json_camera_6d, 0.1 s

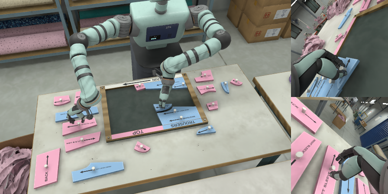R -329 116 1155, 2 65 76, -100 -2 4, 32, tips 13 17 105, 20 62 105, 6 61 106. L 88 40 1209, 3 66 75, 21 -74 64, 6, tips 13 -28 105, 20 -48 105, 5 -46 106. Base. Camera 990, -1 -65 -76
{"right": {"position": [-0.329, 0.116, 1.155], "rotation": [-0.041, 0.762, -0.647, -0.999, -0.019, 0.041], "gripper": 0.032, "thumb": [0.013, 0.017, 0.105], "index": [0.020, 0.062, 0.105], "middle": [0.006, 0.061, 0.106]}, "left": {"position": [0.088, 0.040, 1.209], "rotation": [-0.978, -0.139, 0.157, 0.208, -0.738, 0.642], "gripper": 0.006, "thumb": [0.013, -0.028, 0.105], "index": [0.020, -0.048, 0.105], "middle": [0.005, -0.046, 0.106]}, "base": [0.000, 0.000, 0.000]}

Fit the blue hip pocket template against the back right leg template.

{"right": {"position": [-0.328, 0.116, 1.155], "rotation": [-0.041, 0.762, -0.647, -0.999, -0.019, 0.041], "gripper": 0.033, "thumb": [0.013, 0.016, 0.105], "index": [0.020, 0.062, 0.105], "middle": [0.006, 0.061, 0.105]}, "left": {"position": [0.089, 0.044, 1.214], "rotation": [-0.975, -0.149, 0.166, 0.222, -0.734, 0.642], "gripper": 0.000, "thumb": [0.013, -0.032, 0.103], "index": [0.019, -0.046, 0.105], "middle": [0.005, -0.045, 0.104]}, "base": [0.000, 0.000, 0.000]}
